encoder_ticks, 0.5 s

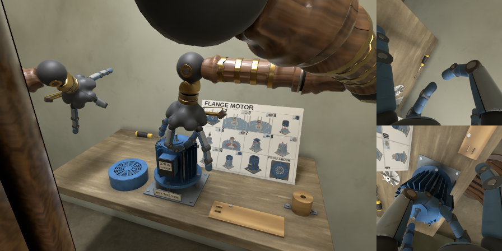R joints 42 73 -103 130 62 -82 -66, 492 -34 192, 10 16 -98, -92 40 -3, 9, tips 0 -14 163, 116 0 176, 0 15 162, -116 0 176. L joints 97 60 -111 145 5 -81 -49, 581 410 289, 78 26 -57, -6 94 34, 24, tips 0 22 163, 144 0 160, 0 -22 163, -146 0 157. Torso joints 419. Base. Camera -138 -316 569, 85 35 -39, 37 -93 -2
2526,2874,874,3533,2756,1112,1296,9,0,-14,163,116,0,176,0,15,162,-116,0,176,3157,2727,781,3703,2107,1128,1494,24,0,22,163,144,0,160,0,-22,163,-146,0,157,419,0,0,2048

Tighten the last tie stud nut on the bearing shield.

2526,2874,874,3533,2756,1112,1296,24,0,-22,163,145,0,158,0,21,163,-145,0,158,3157,2727,781,3703,2107,1128,1494,25,0,22,163,146,0,157,-1,-22,163,-146,0,157,419,0,0,2048
